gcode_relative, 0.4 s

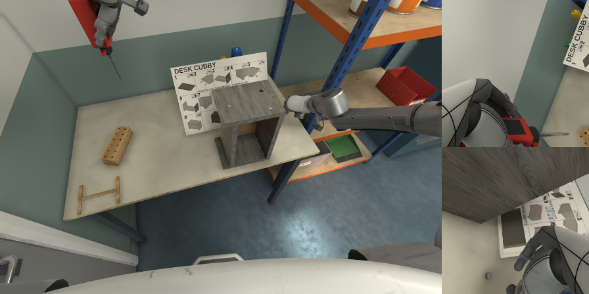R 718 -371 906, 38 -23 -89, 54 84 1, 12, tips 16 31 122, 18 71 124, 7 47 80, -10 44 71. L 664 237 1304, 1 53 -85, -100 5 2, 35, tips 14 -24 134, 23 -76 136, 6 -76 135, -11 -75 131. Base. Head -5 56. Camera 128 -8 1572, 55 -5 -83, -9 -100 0

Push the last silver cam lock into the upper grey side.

T1 G91 G1 X47.3 Y-2.8 Z-42.7 A0.6 B1.6 C-8.9 S12.3
T2 G91 G1 X0.4 Y0.5 Z-0.3 A0.0 B0.0 C0.0 S20.3
